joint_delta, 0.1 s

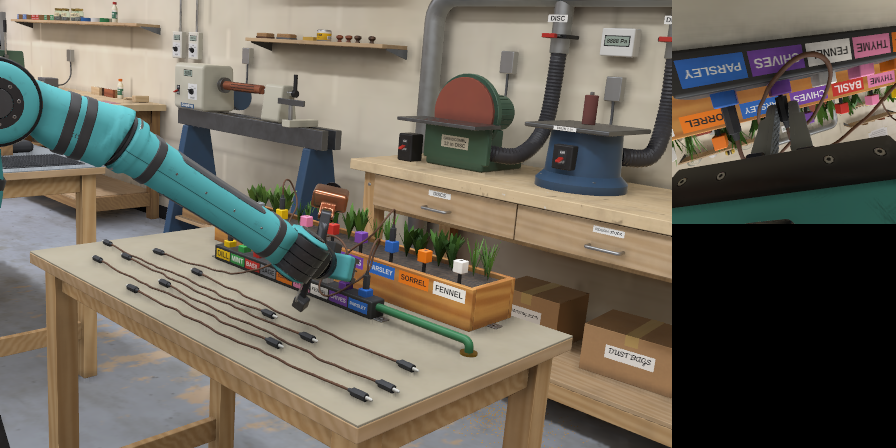R joints 26 11 112 100 34 -117, 844 -249 74, 92 16 -37, -17 99 0, 13. Camera -398 -1068 505, 81 55 -22, 57 -82 6

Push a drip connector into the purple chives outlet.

R499504503498497498487
